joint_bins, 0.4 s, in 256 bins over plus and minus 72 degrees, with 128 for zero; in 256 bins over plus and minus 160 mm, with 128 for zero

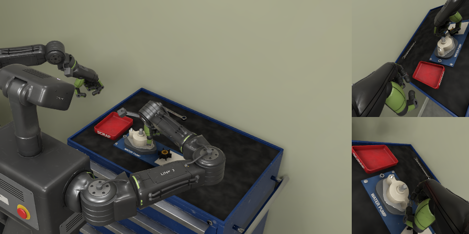R joints 93 34 -91 106 64 -66 54, 510 -49 1017, -1 -1 -100, 91 42 -2, 8, tips 18 31 106, 18 64 108, 6 43 74, -9 40 66, -22 39 59. L joints 115 62 -103 108 95 -59 15, 494 228 1103, -1 -1 -100, -84 54 0, 11, tips 18 -29 106, 18 -65 108, 7 -44 74, -10 -40 66, -21 -39 59. Torso joints 445. Base. Camera -595 -804 2111, 69 41 -59, 55 -84 6

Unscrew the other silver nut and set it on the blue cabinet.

130 104 127 118 120 72 212 20 128 128 128 128 128 128 128 128 128 128 128 128 128 128 128 128 128 128 128 128 128 128 29 128 128 128 128 128 128 128 128 128 128 128 128 128 128 128 127 128 128 128
